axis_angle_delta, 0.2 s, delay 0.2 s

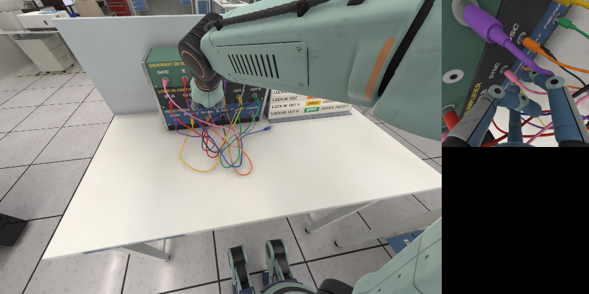R 539 179 999, 61 1 -79, -79 0 -61, 27, tips 0 29 102, 16 9 146, -16 8 146. Base. Head -9 49. Camera 96 198 1276, 65 -10 -75, -15 -99 0

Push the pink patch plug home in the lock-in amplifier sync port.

position: -1.3 0.6 1.6; gripper: 2.6; thumb: 0.0 -0.1 0.0; index: 0.0 0.0 0.0; middle: 0.0 0.0 0.1
base: 0.0 0.0 0.0
head: -0.2 0.0
